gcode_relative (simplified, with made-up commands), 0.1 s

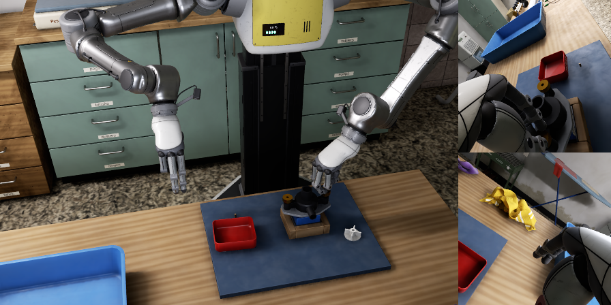R 576 -378 224, 0 0 -100, 100 0 0, 104, tips 9 -10 133, 26 112 135, 7 113 135, -11 43 72. L 599 2 143, 0 0 -100, -45 89 0, 7, tips 17 -39 135, 26 -62 136, 7 -61 134, -11 -43 71. Base. Camera 1642 -365 1061, -80 9 -59, 13 99 -3

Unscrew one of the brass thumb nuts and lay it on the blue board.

T2 G91 G1 X0.0 Y0.0 Z0.0 A0.0 B0.0 C13.1 S6.7
T2 M100 (thumb) -0.2 -0.7 -1.0
